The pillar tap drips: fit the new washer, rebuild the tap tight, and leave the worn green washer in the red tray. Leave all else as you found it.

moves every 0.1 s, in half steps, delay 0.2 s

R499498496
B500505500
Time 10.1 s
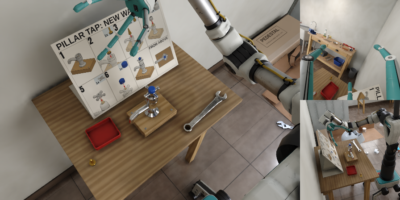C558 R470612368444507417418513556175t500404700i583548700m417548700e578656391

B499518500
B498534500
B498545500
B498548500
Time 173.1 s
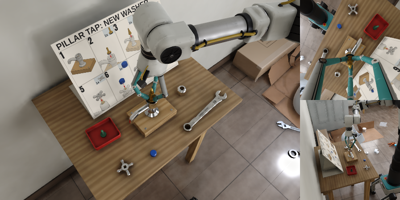C558 R501665360499600500453500588016t500486699i513507699m488509700e592597367

R502498498500648498500
R502498498500648500500
R502498498500642500500e501524492
R501498496500604500500
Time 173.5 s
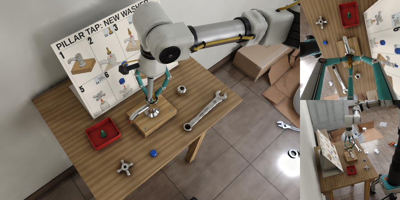C558 R501665360500600500532500595016t500486699i513506699m488509699e592602366

R501498496500560498500
Rt500512496i484492494m513491494
Rt500514496i483491494m515490494
R501498496500502500500
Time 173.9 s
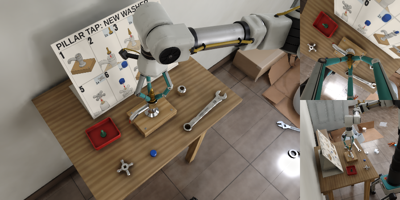C558 R501665360500600500576500565016t500486699i513506699m488509699e592604365

hold
hold
R502498498500496500500t500511496i487494495m511493495
R502498498500486500500t500504499i495498499m504497499
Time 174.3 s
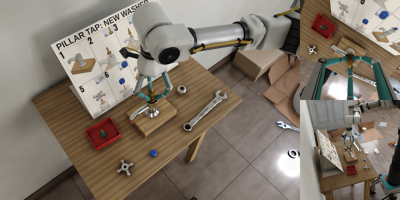C558 R501665360500600500578500563016t500486700i513506699m488509699e592604365

R502498498500450500500t500499500i501500500m499500500
R501498496500408500500t500499500i501501500m499501500
R499498496500376500500t500498500i502501500m498502500
R499498496500362500500t500498500i503501500m497502500e504472509
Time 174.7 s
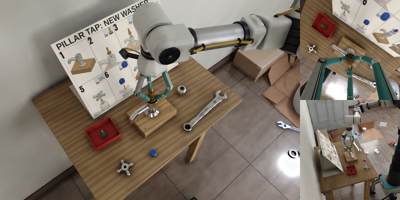C558 R501665360500600500569500573018t500484700i513506700m488508700e592603365

R500496498500358500500t500496500i504502500m496502500
R500498498500356500500i503502500m497501500
R500498498500354500500
R499498496500354500500i500501500
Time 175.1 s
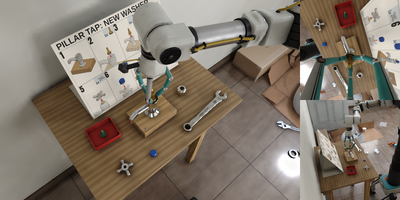C558 R501665360500600500501500600026t500480700i517508700m484511700e592599367

R499498496500354500500e501472508
R499498496500356498500
R499496496500356500500
R500498498500354500500
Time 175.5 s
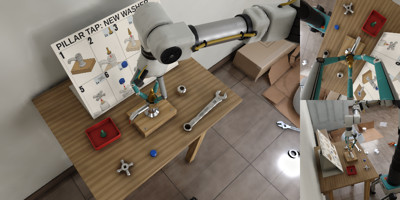C558 R501665360500600500429500571028t500479700i518510700m483511700e592595368

R500496498500354500500
R499498496500354500500
R499496496500356500500e501476506
R499498496500356500500
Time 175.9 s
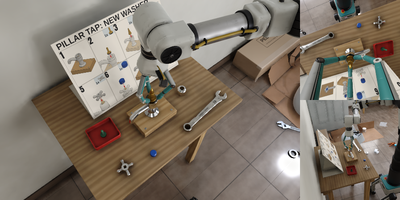C558 R501665360500600500400500499028t500479700i518510700m483511700e592592369

R500498498500354500500
R500498498500354500500
R500498498500354500500
R499498496500354500500e501480504
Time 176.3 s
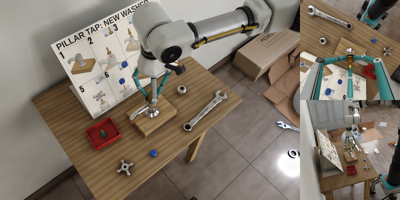C558 R501665360500600500431500427028t500479700i518510700m483511700e592588369

R499496496500354500500
R499498496500356502500
R499498496500356502500
R500498498500356502500e505482503
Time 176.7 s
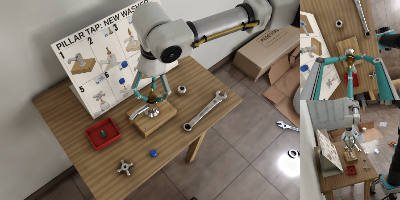C558 R501665360500600500504500400028t500479700i518510700m483511700e591586370

R500498498502354500500
R500496498502354500500
R499498496500354500500
R499496496500362500500
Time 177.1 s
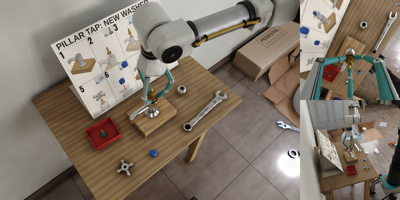C558 R501665360500600500574500433028t500479700i518510700m483511700e591583370

R499498496500398500500
hold
R500498498
hold
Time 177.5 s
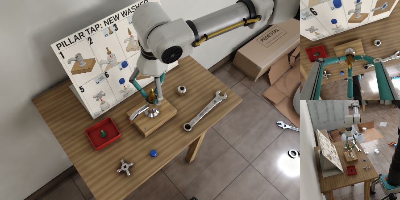C558 R501665360500600500600500495028t500479700i518510700m483511700e591582370

hold
hold
R499498496500502500500t500504500i497499500m502498500
R499498496500504500500t500506500i495498500m504497500
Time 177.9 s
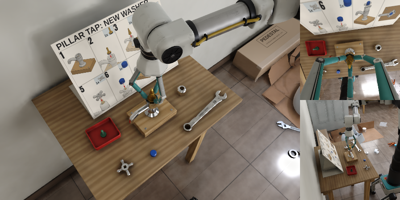C558 R501665360500600500600500501028t500479700i518510700m483511700e591582371

R499498496500512500500t500506500i495497500m504497500
R500498498500528500500t500506500i495497500m504497500e506496501
R500498498500562500500t500501500i495497500m504497500
R502498498500598500500i499500500m501499500
